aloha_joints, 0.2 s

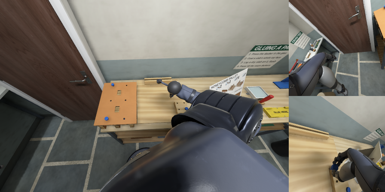R joints -30 46 10 128 7 -95 90, 315 -468 173, 0 -1 -100, 29 -96 1, 16, tips 14 30 124, 25 61 125, 6 62 125, -10 42 57, -22 41 51. L joints 41 108 -67 131 54 -33 49, 380 420 299, 0 0 -100, -100 0 0, 96, tips 15 12 123, 21 -106 124, 4 -106 125, -13 -107 122, -28 -104 102. Torso joints 916. Base. Head -38 55. Camera 107 -44 766, 45 -35 -82, -61 -79 0
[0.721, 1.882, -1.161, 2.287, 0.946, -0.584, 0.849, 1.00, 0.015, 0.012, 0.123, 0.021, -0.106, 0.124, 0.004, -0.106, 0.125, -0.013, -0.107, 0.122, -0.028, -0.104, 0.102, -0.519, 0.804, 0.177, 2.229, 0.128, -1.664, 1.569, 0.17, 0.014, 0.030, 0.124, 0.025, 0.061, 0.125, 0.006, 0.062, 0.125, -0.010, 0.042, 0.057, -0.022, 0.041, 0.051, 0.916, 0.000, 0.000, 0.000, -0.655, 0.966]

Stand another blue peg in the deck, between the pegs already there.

[0.721, 1.882, -1.162, 2.286, 0.947, -0.582, 0.848, 1.00, 0.015, 0.012, 0.123, 0.021, -0.106, 0.124, 0.004, -0.106, 0.125, -0.013, -0.107, 0.122, -0.028, -0.104, 0.102, -0.378, 0.816, 0.003, 2.241, 0.100, -1.666, 1.519, 0.02, 0.017, 0.050, 0.118, 0.022, 0.049, 0.121, 0.005, 0.054, 0.122, -0.011, 0.042, 0.056, -0.021, 0.041, 0.052, 0.916, 0.000, 0.000, 0.000, -0.655, 0.966]
